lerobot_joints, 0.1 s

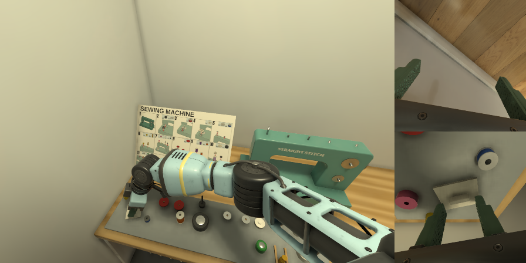R joints 84 -3 -88 53 81 -56 -31, 535 117 804, 4 41 -91, -99 11 0, 43. L joints 3 8 0 33 2 -15 90, 46 355 372, 3 12 -99, -100 1 -3, 110. Torso joints 466. Base. Head -15 38. Camera 159 -23 1397, 76 -21 -61, -26 -96 0
{"right_j1.pos": 84.4, "right_j2.pos": -2.6, "right_j3.pos": -88.5, "right_j4.pos": 53.3, "right_j5.pos": 81.3, "right_j6.pos": -56.1, "right_j7.pos": -30.6, "right_grip.pos": 39, "left_j1.pos": 2.9, "left_j2.pos": 7.5, "left_j3.pos": -0.2, "left_j4.pos": 32.6, "left_j5.pos": 1.7, "left_j6.pos": -15.1, "left_j7.pos": 90.4, "left_grip.pos": 100, "t1.pos": 465.8, "forward.pos": 0.0, "left.pos": 0.0, "turn_left.pos": 0.0, "pan.pos": -15.3, "tilt.pos": 37.6}

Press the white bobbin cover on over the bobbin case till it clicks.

{"right_j1.pos": 83.8, "right_j2.pos": -3.0, "right_j3.pos": -88.5, "right_j4.pos": 52.2, "right_j5.pos": 81.1, "right_j6.pos": -55.6, "right_j7.pos": -31.3, "right_grip.pos": 39, "left_j1.pos": 2.8, "left_j2.pos": 7.5, "left_j3.pos": -0.2, "left_j4.pos": 32.8, "left_j5.pos": 1.7, "left_j6.pos": -15.2, "left_j7.pos": 90.5, "left_grip.pos": 100, "t1.pos": 465.6, "forward.pos": 0.0, "left.pos": -0.1, "turn_left.pos": 0.0, "pan.pos": -15.3, "tilt.pos": 37.6}
